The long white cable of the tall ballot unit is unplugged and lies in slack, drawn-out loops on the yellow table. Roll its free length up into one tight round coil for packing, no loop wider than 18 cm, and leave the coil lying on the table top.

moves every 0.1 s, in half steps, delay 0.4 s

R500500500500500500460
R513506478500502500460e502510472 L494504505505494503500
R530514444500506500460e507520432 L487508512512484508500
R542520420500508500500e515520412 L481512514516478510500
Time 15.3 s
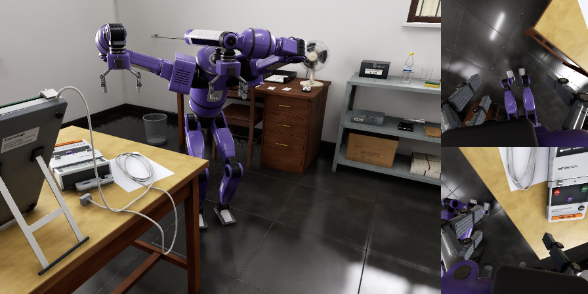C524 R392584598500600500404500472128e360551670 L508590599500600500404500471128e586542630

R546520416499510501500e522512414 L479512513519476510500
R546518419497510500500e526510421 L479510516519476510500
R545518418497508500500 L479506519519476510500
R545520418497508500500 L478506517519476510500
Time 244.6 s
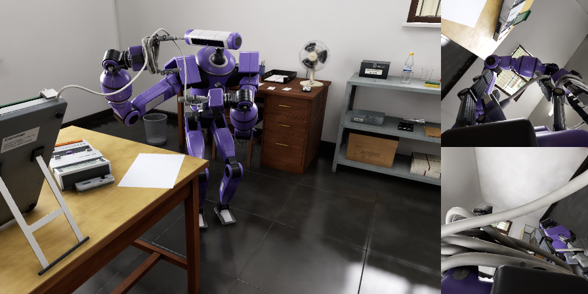C524 R458538560599487492512599491101e389614613 L465590575401512508486440422090e531640632

hold
hold
hold
hold
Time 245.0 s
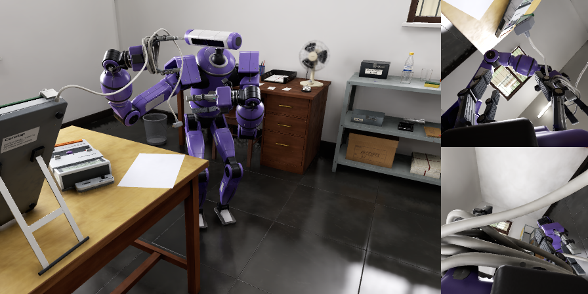C524 R458538560599487492512599491101e389614613 L472588575401512508487451414090e535639631

hold
hold
hold
hold
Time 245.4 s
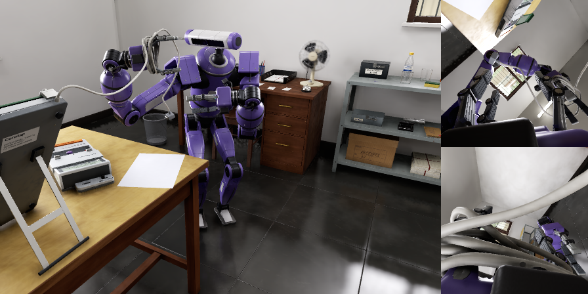C524 R458538560599487492512599491101e390614613 L472588575401512508487450414090e535639631

hold
hold
hold
hold
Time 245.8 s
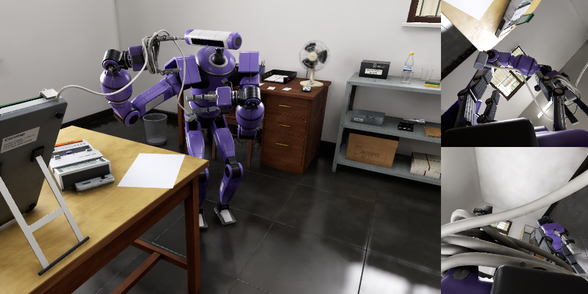C524 R458538560599487492512599491101e390614613 L472588575401512508487450414090e535639631

hold
hold
hold
hold
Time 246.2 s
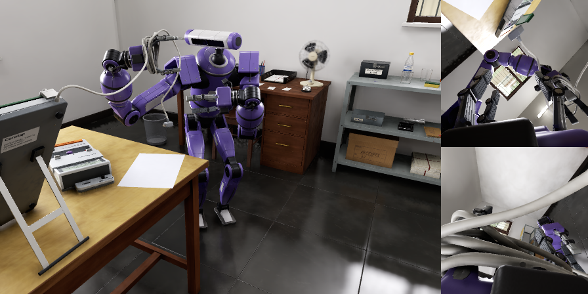C524 R458538560599487492512599491101e390614613 L472588575401512508487450414090e535639631

hold
hold
hold
hold
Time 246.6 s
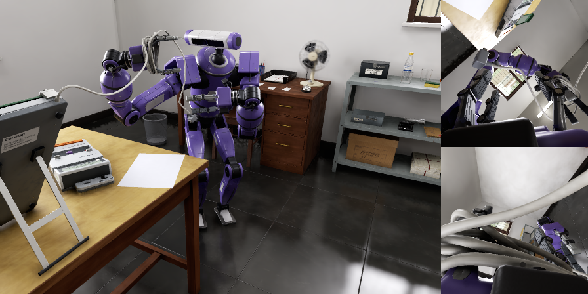C524 R458538560599487492512599491101e390614613 L472588575401512508487450414090e535639631

hold
hold
hold
hold
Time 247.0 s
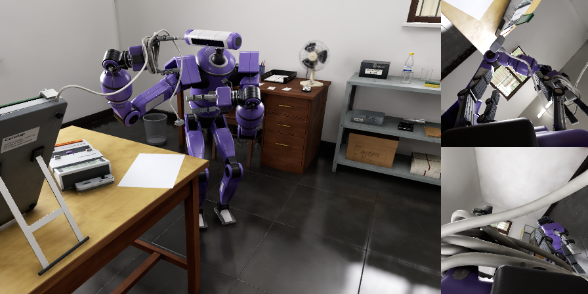C524 R458538560599487492512599491101e390614613 L472588575401512508487450414090e535639631

hold
hold
hold
hold
